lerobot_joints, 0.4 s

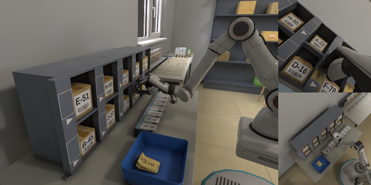R joints 0 30 124 13 -84 28, 764 79 114, 84 16 -52, 51 11 85, 0, tips 21 61 175, 34 79 178, 9 79 177, -14 57 91, -30 56 82. Torso joints 378. Base. Camera 248 925 485, 48 -80 -36, -85 -52 1
{"j1.pos": -0.3, "j2.pos": 30.5, "j3.pos": 124.3, "j4.pos": 13.0, "j5.pos": -84.2, "j6.pos": 28.4, "grip.pos": 0, "thumb_x.pos": 21.5, "thumb_y.pos": 60.8, "thumb_z.pos": 175.2, "index_x.pos": 34.0, "index_y.pos": 78.8, "index_z.pos": 178.1, "middle_x.pos": 8.8, "middle_y.pos": 78.7, "middle_z.pos": 177.3, "ring_x.pos": -13.9, "ring_y.pos": 57.4, "ring_z.pos": 90.9, "little_x.pos": -30.1, "little_y.pos": 55.7, "little_z.pos": 82.1, "t1.pos": 377.5, "forward.pos": 0.0, "left.pos": 0.0, "turn_left.pos": 0.0}

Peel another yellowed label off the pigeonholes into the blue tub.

{"j1.pos": -0.1, "j2.pos": 28.6, "j3.pos": 127.2, "j4.pos": 13.3, "j5.pos": -85.4, "j6.pos": 28.7, "grip.pos": 0, "thumb_x.pos": 25.5, "thumb_y.pos": 92.4, "thumb_z.pos": 159.7, "index_x.pos": 29.9, "index_y.pos": 59.9, "index_z.pos": 170.1, "middle_x.pos": 7.7, "middle_y.pos": 62.1, "middle_z.pos": 168.5, "ring_x.pos": -13.8, "ring_y.pos": 57.8, "ring_z.pos": 84.7, "little_x.pos": -29.4, "little_y.pos": 57.1, "little_z.pos": 76.8, "t1.pos": 377.5, "forward.pos": -0.1, "left.pos": 0.0, "turn_left.pos": 0.0}
